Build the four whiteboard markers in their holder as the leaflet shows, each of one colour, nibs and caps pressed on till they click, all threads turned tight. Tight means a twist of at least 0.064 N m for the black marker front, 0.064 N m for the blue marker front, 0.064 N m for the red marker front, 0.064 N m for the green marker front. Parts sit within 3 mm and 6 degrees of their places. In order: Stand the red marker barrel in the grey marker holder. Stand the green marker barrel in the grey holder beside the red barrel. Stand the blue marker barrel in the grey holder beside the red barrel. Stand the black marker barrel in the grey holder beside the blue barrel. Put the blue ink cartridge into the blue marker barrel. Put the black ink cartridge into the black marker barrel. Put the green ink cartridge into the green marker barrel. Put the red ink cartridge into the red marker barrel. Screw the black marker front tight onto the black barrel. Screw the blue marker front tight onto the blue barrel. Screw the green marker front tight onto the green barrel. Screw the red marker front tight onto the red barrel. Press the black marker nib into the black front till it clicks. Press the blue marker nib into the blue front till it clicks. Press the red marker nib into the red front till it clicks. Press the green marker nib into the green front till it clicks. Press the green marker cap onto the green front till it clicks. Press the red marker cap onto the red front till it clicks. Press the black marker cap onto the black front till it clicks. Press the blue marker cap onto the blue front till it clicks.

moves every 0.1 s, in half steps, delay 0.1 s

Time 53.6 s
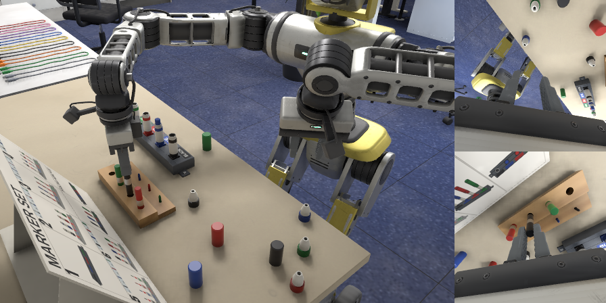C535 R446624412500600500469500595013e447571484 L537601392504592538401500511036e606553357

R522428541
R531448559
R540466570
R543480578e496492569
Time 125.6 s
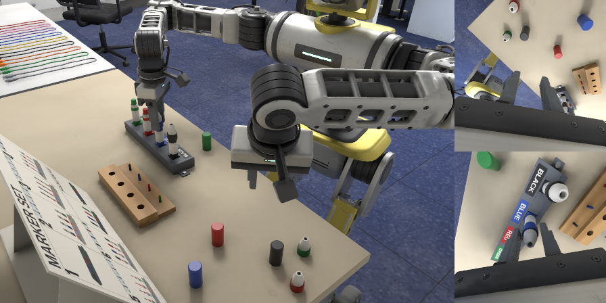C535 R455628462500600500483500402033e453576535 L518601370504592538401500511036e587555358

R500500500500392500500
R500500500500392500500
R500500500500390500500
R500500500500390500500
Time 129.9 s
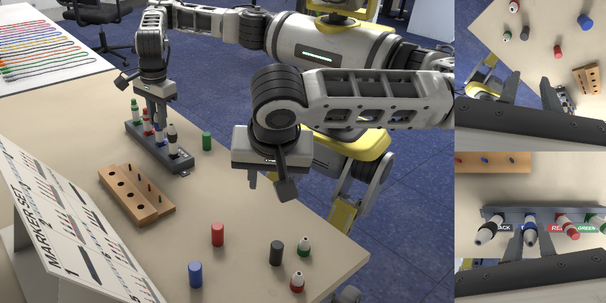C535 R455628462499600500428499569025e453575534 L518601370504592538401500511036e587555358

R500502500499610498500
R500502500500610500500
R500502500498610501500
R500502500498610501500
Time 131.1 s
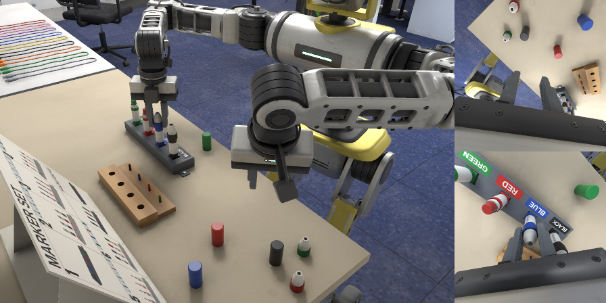C535 R456628462500600500599500487025e453576535 L518601370504592538401500511036e587555358

R499502498500610500500e501494502 Le500500500
R500502500498610501500
R500502500498610501500
R500502500500608500500
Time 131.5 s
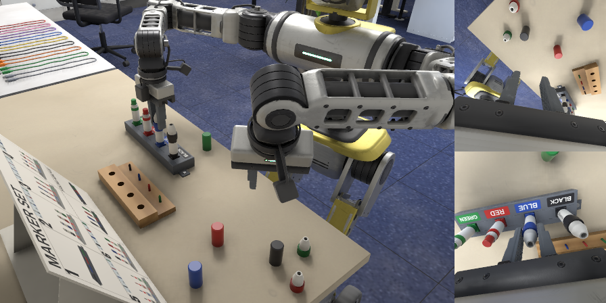C535 R456628462500600500556500417025e453575535 L518601370504592538401500511036e587555358

R500502500500608500500
R500502500500610500500
R500502500500610500500
R500502500500610500500
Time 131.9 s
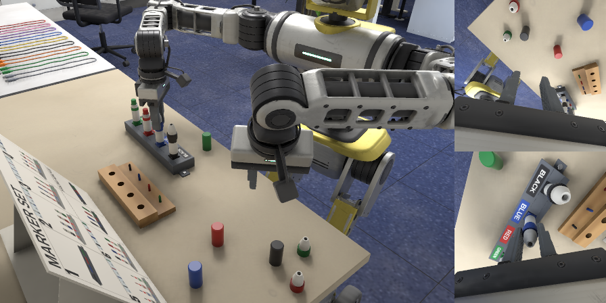C535 R456628462500600500477500403025e453576535 L518601370504592538401500511036e587555358

R500502500500610500500e501494502 Le500500500
R500502500500608500500
R500502500500602500510
R500502500500564500508
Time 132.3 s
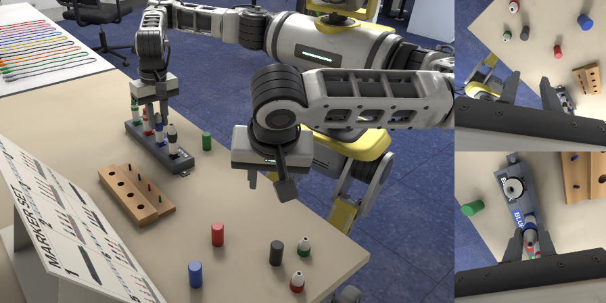C535 R456628462499600500413499451025e453575535 L518601370504592538401500511036e587555358

hold
hold
R500500500500492500500
R500500500500456500500
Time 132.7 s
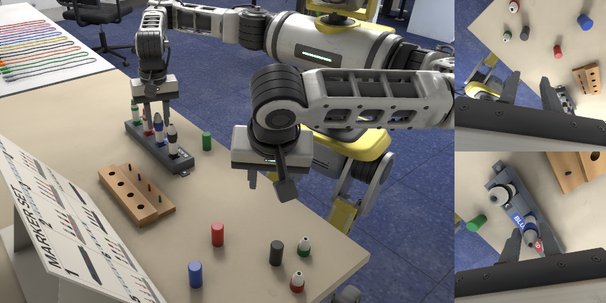C535 R456628462499600500405499468033e453575534 L518601370504592538401500511036e587555358

R500500500500414500500
R498500501500396500500
R498500501500394500500
R500500500500394500500
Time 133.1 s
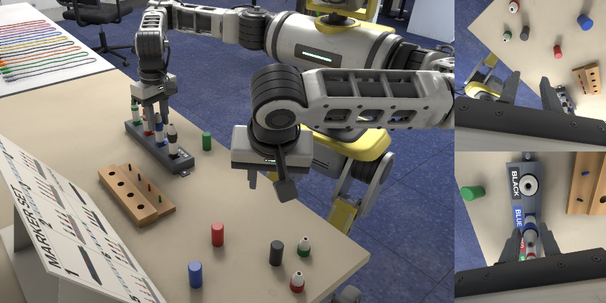C535 R455628462500600500443499418033e453576535 L518601370504592538401500511036e587555358

R500500500500394500500
R500500500500394500500e500494500 Le500500500
R500500500500394500500
R500500500500394500500
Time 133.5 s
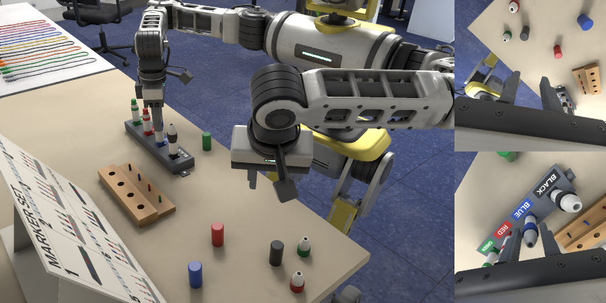C535 R455628462500600500520500402033e453576535 L518601370504592538401500511036e587555358

R500500500500394500500
R500500500501392502500
R500500500501392502500
R500500500500394500500
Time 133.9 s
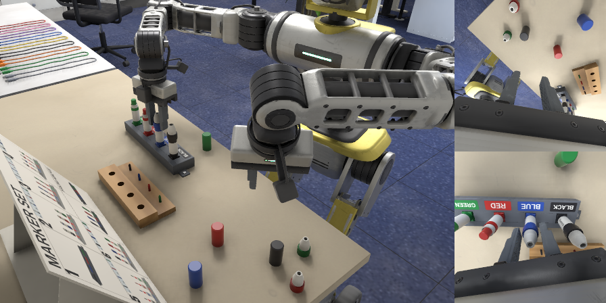C535 R456628462499600500585501448033e453576535 L518601370504592538401500511036e587555358

R500500500500394500500
R500500500500394500500e500494500 Le500500500
R500500500500394500500
R499500498500394500500
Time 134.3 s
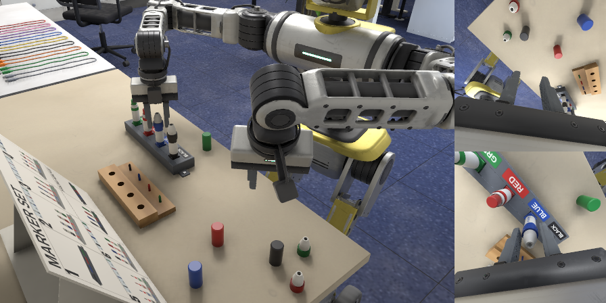C535 R455628462499600500597501526033e453576535 L518601370504592538401500511036e587555358

R500500500502394499500
R500500500500394500500
R500500500500394500500
R500500500500392500500
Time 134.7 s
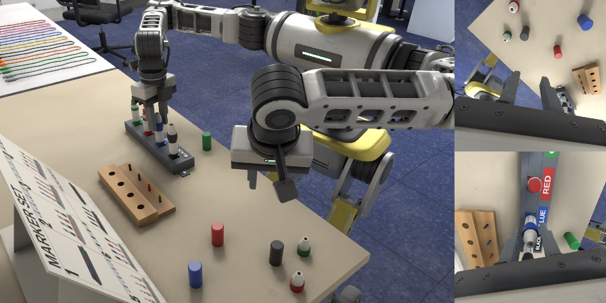C535 R455628462500600499548501588033e453576535 L518601370504592538401500511036e587555358

R500500500500392500500
R500500500501394502500
R500500500501394502500e499494498 Le500500500
R500500500500394500500
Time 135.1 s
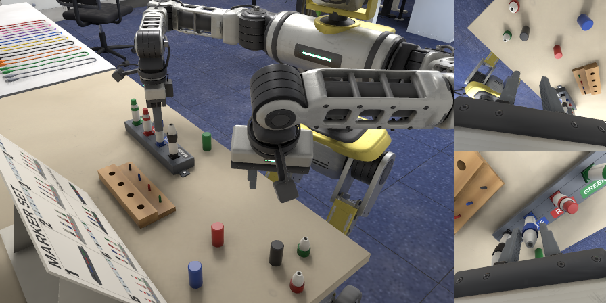C535 R455628462499600500468500595033e453576535 L518601370504592538401500511036e587555358

R500500500500394500500
R500500500502394499500
R500500500501400502500
R500500500500438500500
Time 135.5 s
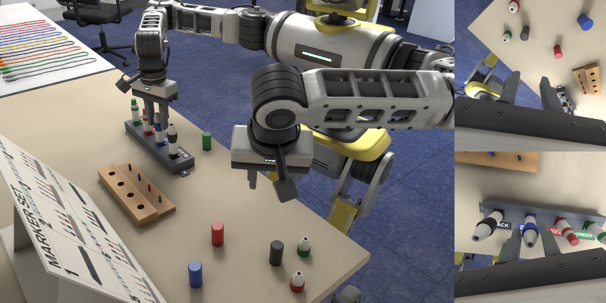C535 R455628462500600500410500543033e453576535 L518601370504592538401500511036e587555358

R500500500500480500500
hold
R500500500500500500487
hold
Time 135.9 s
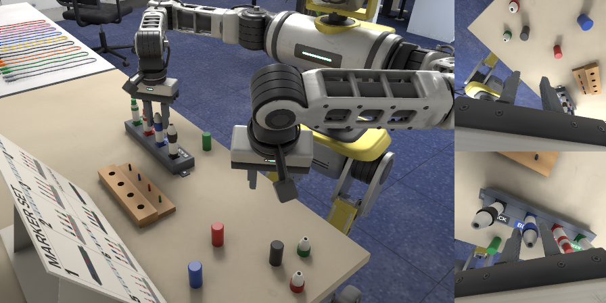C535 R455628462499600499403500526032e453576535 L518601370504592538401500511036e587555358

hold
hold
R500500500500500500494
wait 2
R500500500500542500500
R500500500500582500500
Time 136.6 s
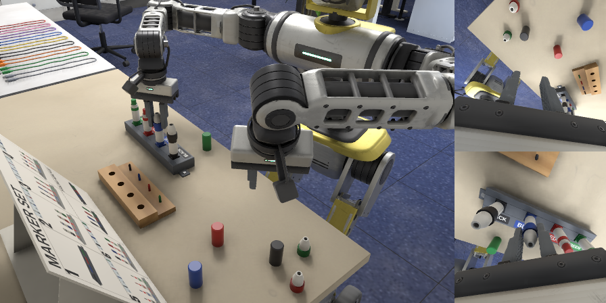C535 R455628462500600499405500530025e453576535 L518601370504592538401500511036e587555358

R500500500500596500500
R500502500500596500500e500494500 Le500500500
R500502500500596500500
R500500500500598500500
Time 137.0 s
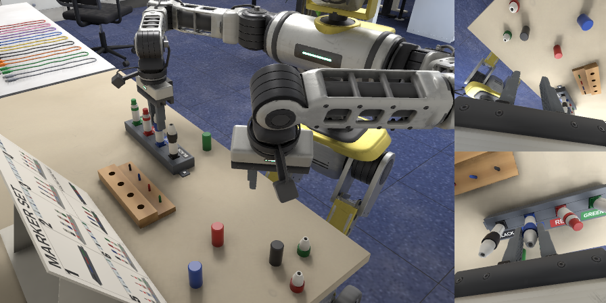C535 R455628462499600500449500586025e453576535 L518601370504592538401500511036e587555358

R500502500500598500500
R500502500498596501500
R500502500497596500500
R500502500497596500500
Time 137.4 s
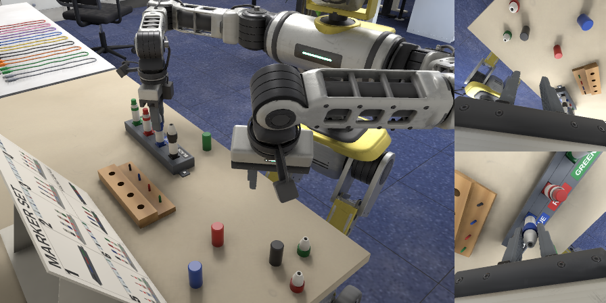C535 R455629462499600500520500598025e453576534 L518601370504592538401500511036e587555358

R500502500500596500500
R500502500500598500500
R500502500500598500500e500494500 Le500500500
R500502500498590501500
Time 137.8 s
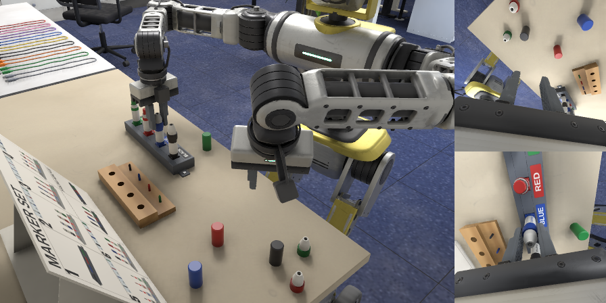C535 R456629462500600500581500559025e453576535 L518601370504592538401500511036e587555358

R499502498498556501500
R500502500500520500500
hold
hold
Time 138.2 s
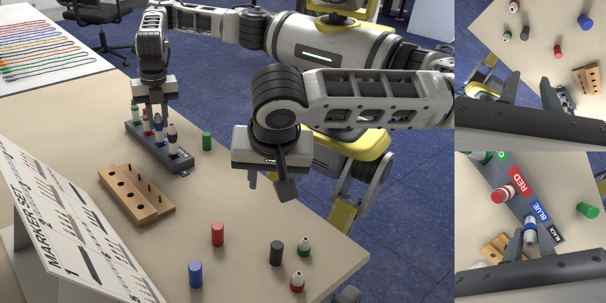C535 R456629462500600500596500528024e453576535 L518601370504592538401500511036e587555358

R500500500500544500500
R500500500500580500500
R500500500500558500500
R500500500498522501500
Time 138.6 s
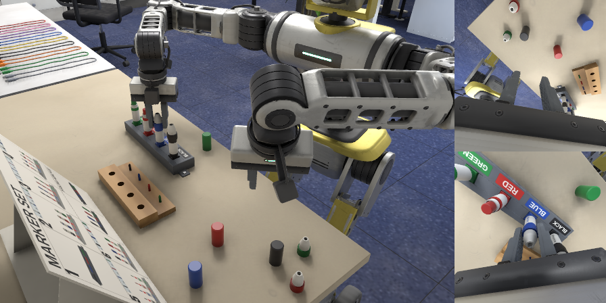C535 R456629462500600500600500494025e453576534 L518601370504592538401500511036e587555358

hold
R500500500500500500500
R500500500500500500513
hold
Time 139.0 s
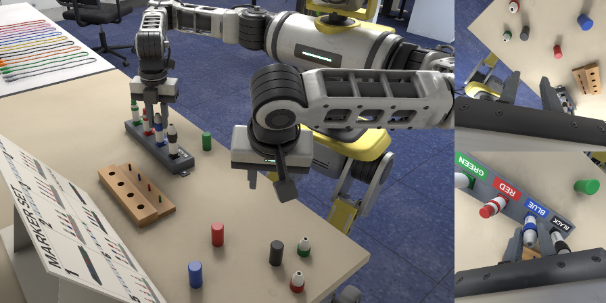C535 R456629462499600500599501489025e453576535 L518601370504592538401500511036e587555358

hold
hold
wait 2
R499476498 L515500486
R502450496500498500500 L532500470
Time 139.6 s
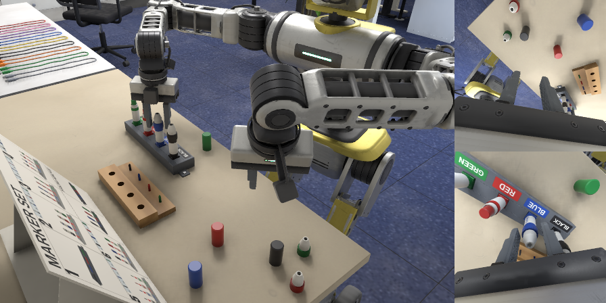C535 R456628462499600500599501489038e453576535 L518601370504592538401500511036e587555358

R516434485500490500500 L551500455
R531432468502482499504 L562500446
R552452446502474499500e474476431 L567500443
R567478430500468500500e474476411 L567500443
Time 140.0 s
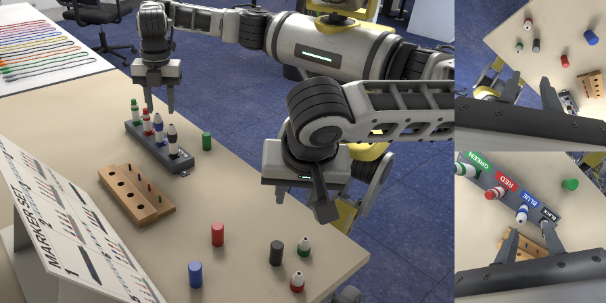C535 R460614457499600500600501499042e451573530 L529601359504592538401500511036e596556356

R573492425500466500500e478478403 L567500443
R575496424500466500500 L566500441
R575496424500466500500 L566500441
R575498424499466498500 L564500445
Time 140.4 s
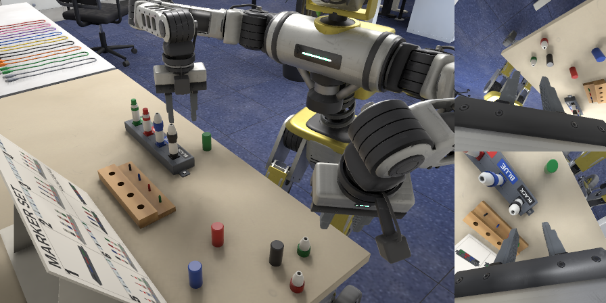C535 R477612440499600500597501525042e446568508 L544601346504592538401500511036e606558356

R573500425499466498500 L554500452
R573500425499468498500 L540500466
R573502425499466498500e531488394 L522500483
R573504425500466500500
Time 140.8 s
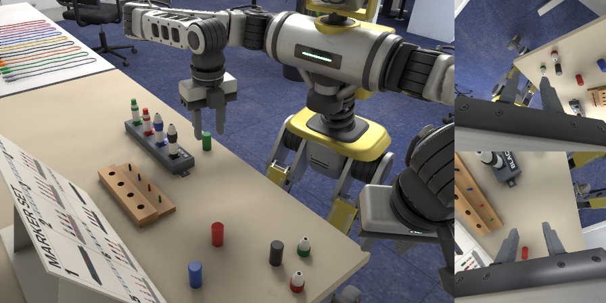C535 R493612424500600500587500549042e448566483 L555601337504592538401500511036e612559356

R572504423500466500500
R574506422499466498500
R575508424499466498500
R573510425499466498500
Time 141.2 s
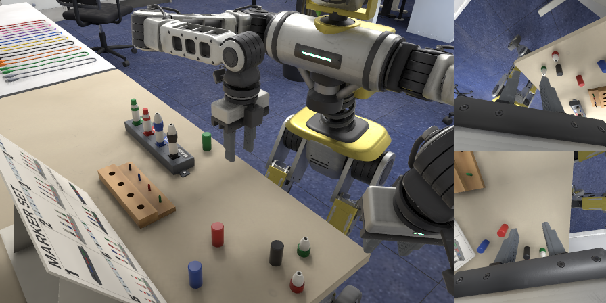C535 R510613406500600500571500570042e458565461 L555601337504592538401500511036e612559356

R572514426498466501500
R572518426498466501500
R569526426499466498500
R566536428499466498500
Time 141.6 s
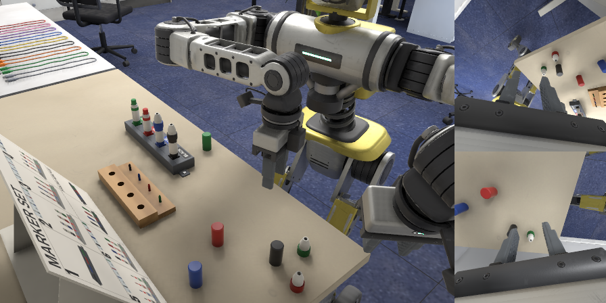C535 R526617390500600501551500586042e474566443 L555601337504593538401500511036e612559356

R557556437497466500500
R547570450497468500500
R527570469500474500500
R509558485500480500500
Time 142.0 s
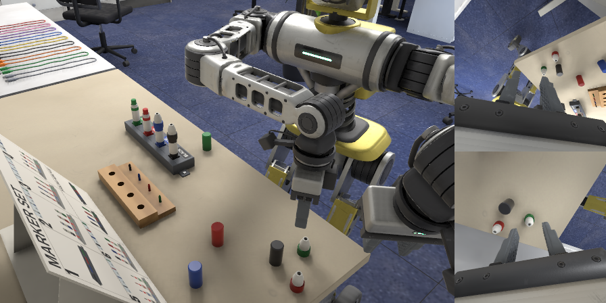C535 R538629378500600501528499596042e490573433 L555601337504593538401500511036e612559356

R501534494497488500500
hold
hold
hold
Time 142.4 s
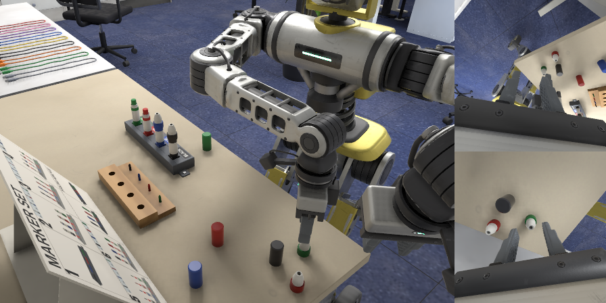C535 R539635377500600500520500598042e492577432 L555601337504592538401500511036e612559356

hold
hold
R499500498
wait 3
R506516501
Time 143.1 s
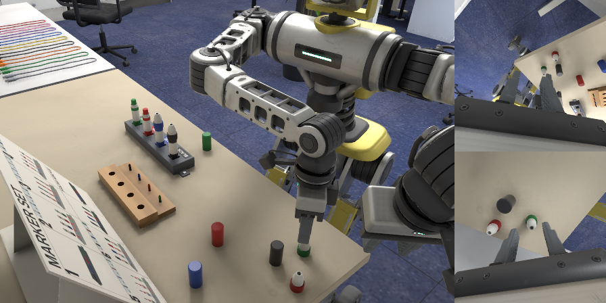C535 R538635376500600500521500598042e492577432 L555601337504592538401500511036e612559356

R510532500
R509536498
R503536500
R500536500
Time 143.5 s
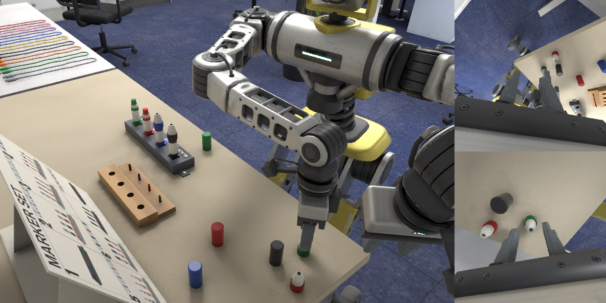C535 R540641376500600500521500598042e494580432 L555601337504592538401500511036e612559356

R500536500
R500530500
R500524500
hold
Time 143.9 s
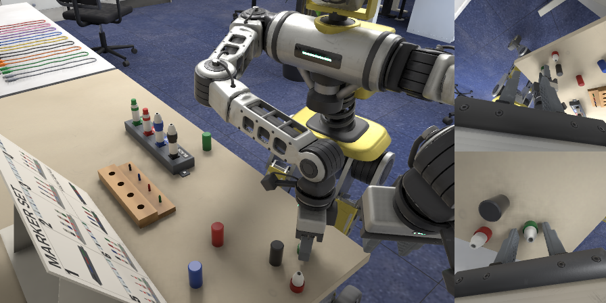C535 R540648376500600500521500598042e494584432 L555601337504592538401500511036e612559356

R500504500
R500500500500500500475
hold
hold
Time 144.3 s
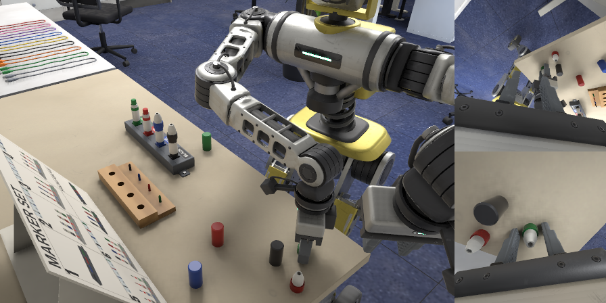C535 R540650376500600500521500598025e495585432 L555601337504592538401500511036e612559356

hold
hold
R500500500500500500490
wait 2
R500474500
R498446501500498500500
R490422510500494500500 L500500500
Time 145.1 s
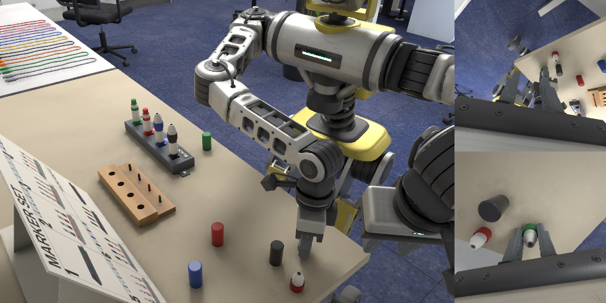C535 R540646376500600500520500598024e494583432 L555601337504592538401500511036e612559356

R480410520500492500500
R466414534500490500500
R454424549502490499500
R443440560503492500500
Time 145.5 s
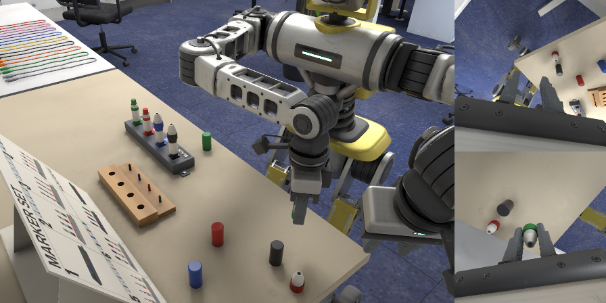C535 R534628382500600499514501599024e487573435 L555601337504592538401500511036e612559356

R436454568503492500500
R432466571503490500500
R430474576503490500500
R428480577500492500500
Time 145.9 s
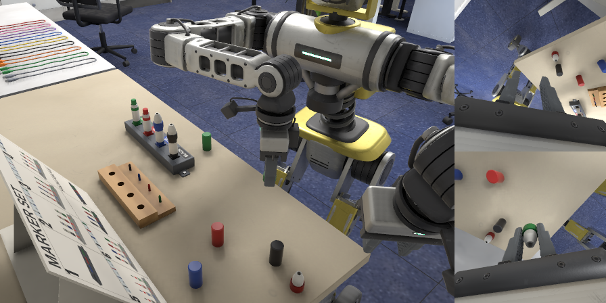C535 R520618397500600500507500600024e470568446 L555601337504592538401500511036e612559356

R428484577500492500500
R428488577503490500500
R428490577503490500500
R426492578503490500500
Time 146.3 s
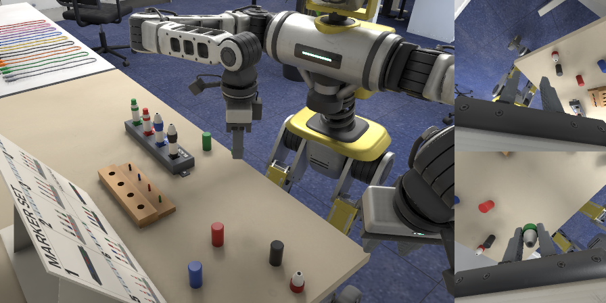C535 R504614414500600499500501600024e456567464 L555601337504592538401500511036e612559356

R426494578503492500500
R426496578502492499500
R428498577502490499500
R428498577501490502500
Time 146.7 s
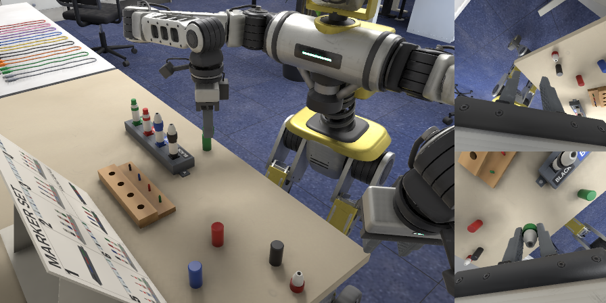C535 R488612431501600499493501600024e447569486 L555601337504592538401500511036e612559356

R428498577501492502500e497506609
R428500577502492499500e504508616
R428500577502490499500e514512611
R428500577501490502500e523508604
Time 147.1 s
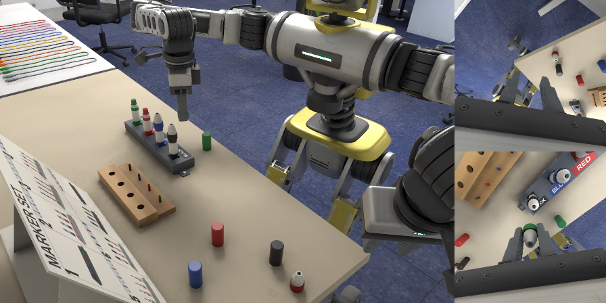C535 R472612448501600499486501599024e446571511 L555601337504592538401500511036e612559356

R428502577501492502500
R428502577501492502500
R428502577501490502500
R428504577500490500500
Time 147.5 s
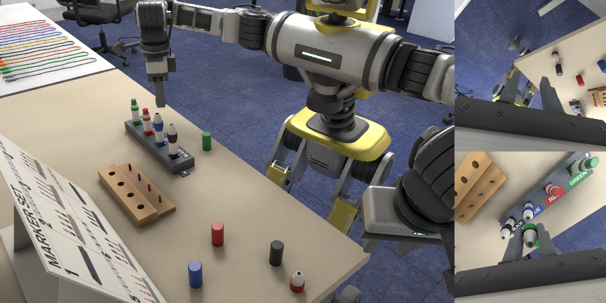C535 R456612465500600500479500598024e452574534 L555601337504592538401500511036e612559356

R428504577500490500500
R428508577501490502500
R432512571501492502500
R446518558501494502500
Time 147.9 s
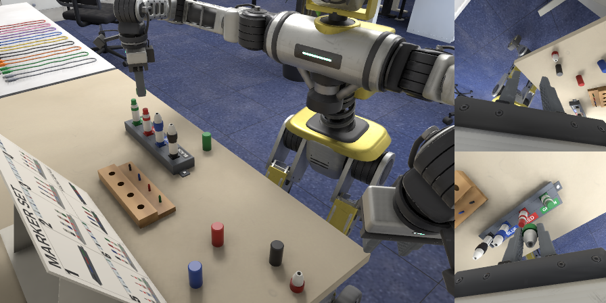C535 R441614483500600499472501596024e462575548 L555601337504592538401500511036e612559356

R464524541503494500500
R480516520
hold
hold
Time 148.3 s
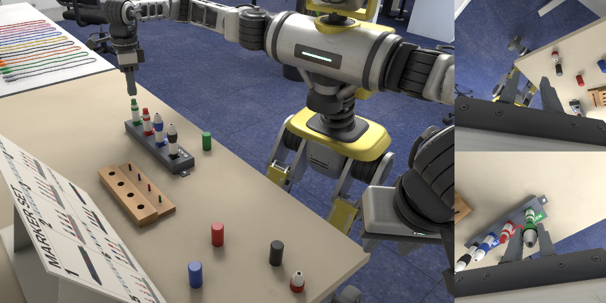C535 R434617490500600501469500595024e466575553 L555601337504592538401500511036e612559356

hold
hold
R500508500498500501500
R502516499
R502520499
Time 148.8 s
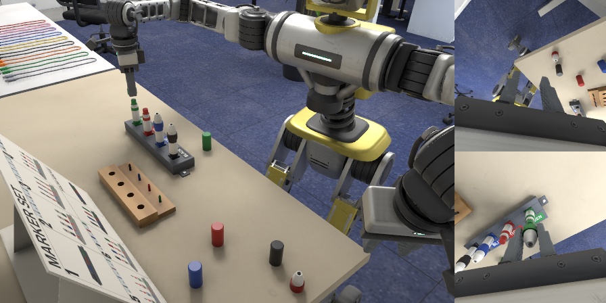C535 R434618490500600500469500595024e466575553 L555601337504592538401500511036e612559356

R500518500
R500518500
R500518500
R499518498
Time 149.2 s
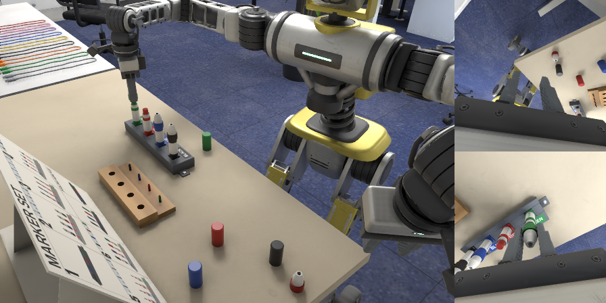C535 R434623490500600500469500595024e467575554 L555601337504592538401500511036e612559356

R500518500
R500518500
R500516500
R500510500
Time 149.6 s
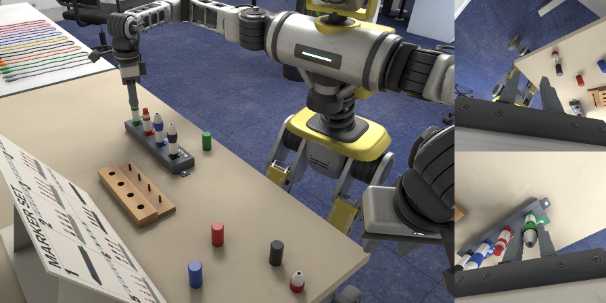C535 R434626490500600500469500595024e467575554 L555601337504592538401500511036e612559356

hold
hold
R500504500500544500500
R500504500500590500500
R500504500500604500500
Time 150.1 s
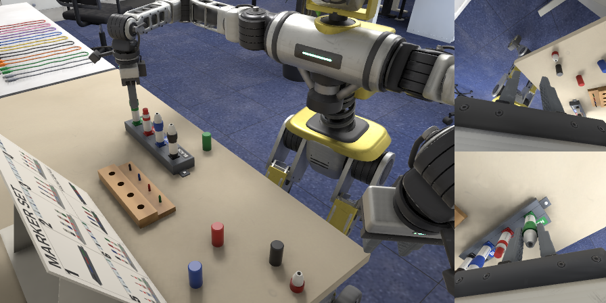C535 R434627490500600500482500598024e467575554 L555601337504592538401500511036e612559356

R500504500498606501500e498504501
R500504500498606501500
R500504500500606500500
R500504500500606500500
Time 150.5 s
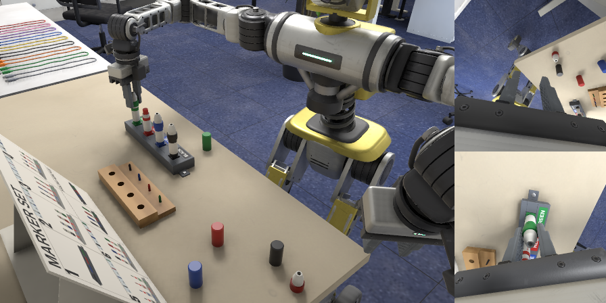C535 R434627490499600500557500582024e467576554 L555601337504592538401500511036e612560356

R500504500498606501500
R500504500498608501500
R499504498500608500500
R499504498500606500500e499506498 Le499500498
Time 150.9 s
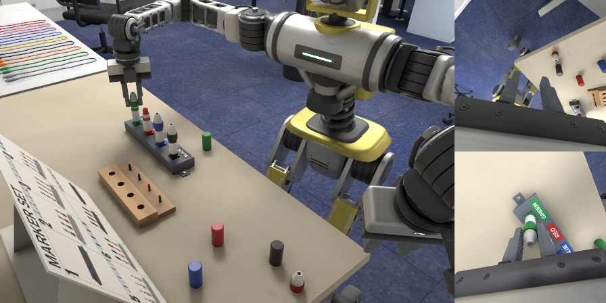C535 R434627490499600500599501515024e467575554 L555601337504592538401500511036e612560356

R500504500498606501500 Le497492500
R500504500498606501500
R500504500498606501500
R500504500500608500500
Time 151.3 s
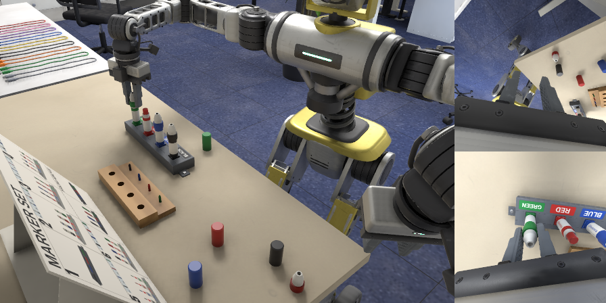C535 R434627490499600500580501440024e467576554 L555601337504592538401500511036e612559356

R498506501500608500500
R498506501500606500500
R500506500500606500500
R500506500500606500500
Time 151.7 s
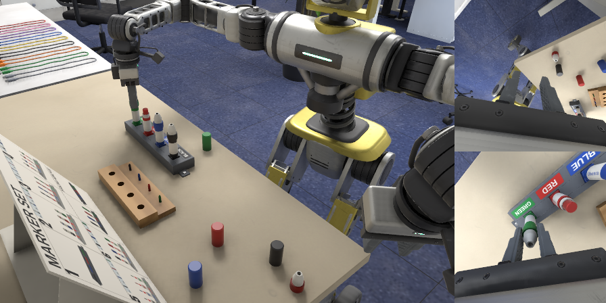C535 R434627490499600500512500401024e467575554 L555601337504592538401500511036e612559356

R500506500500606500500
R500506500500606500500e498506501
R500506500500606500500
R500506500500608500500
